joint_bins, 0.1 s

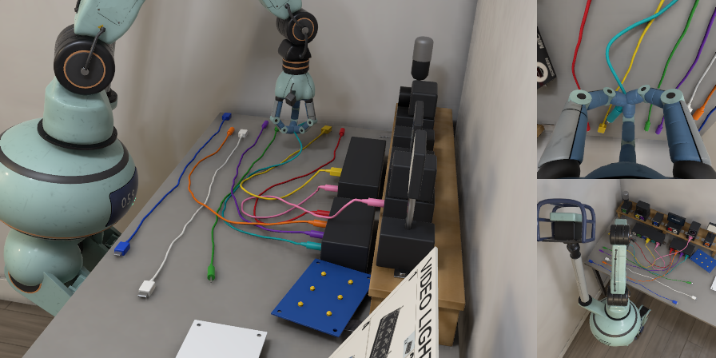R joints -27 18 115 -7 35 -122, 370 200 52, 2 3 -100, -90 43 -1, 0, tips 0 -6 132, 7 2 132, -2 5 131. Torso joints 180. Base. Camera 602 -1222 652, -18 88 -45, 98 22 3

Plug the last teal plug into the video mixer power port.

138 126 131 132 125 139 22 128 128 128 128 128 127 128 128 127 128 128 128 128
